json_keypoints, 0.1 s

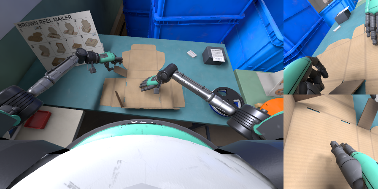R 385 -81 22, -12 -27 -95, 48 83 -30, 30, tips 55 104 74, 27 143 97, 4 153 103, -18 145 97, -40 123 86. L 545 167 71, 15 -27 -95, -45 84 -30, 28, tips 17 -18 106, 16 -78 108, 6 -43 74, -10 -40 66, -22 -39 60. Base. Head 0 63. Camera 66 1 628, 44 0 -90, 0 -100 0
{"right": {"points": [399.5, -48.4, 136.7, 372.8, -101.4, 29.4, 396.5, -60.4, 14.7], "thumb": [55.4, 103.7, 74.3], "index": [26.8, 143.3, 96.6], "middle": [4.3, 153.2, 102.5], "ring": [-17.7, 145.0, 97.4], "little": [-40.0, 122.7, 85.6]}, "left": {"points": [527.1, 198.8, 184.9, 534.0, 186.8, 63.4, 555.4, 146.6, 77.9], "thumb": [17.5, -17.9, 106.2], "index": [15.9, -78.1, 107.6], "middle": [6.1, -43.4, 74.2], "ring": [-9.7, -39.9, 66.2], "little": [-21.5, -39.0, 59.7]}, "base": [0.0, 0.0, 0.000], "head": [0.001, 1.101]}

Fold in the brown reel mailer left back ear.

{"right": {"points": [399.3, -44.2, 116.0, 368.9, -100.6, 13.1, 383.8, -72.8, -0.8], "thumb": [55.3, 103.7, 74.4], "index": [26.9, 143.2, 96.8], "middle": [13.2, 133.1, 119.6], "ring": [-17.7, 144.4, 98.2], "little": [-40.1, 122.4, 85.4]}, "left": {"points": [519.7, 170.1, 203.3, 533.9, 145.7, 84.3, 555.7, 108.8, 103.8], "thumb": [19.9, -18.3, 105.3], "index": [15.7, -78.1, 107.3], "middle": [6.9, -43.3, 74.3], "ring": [-9.7, -40.0, 65.4], "little": [-21.4, -39.1, 59.7]}, "base": [0.1, 0.0, 0.000]}
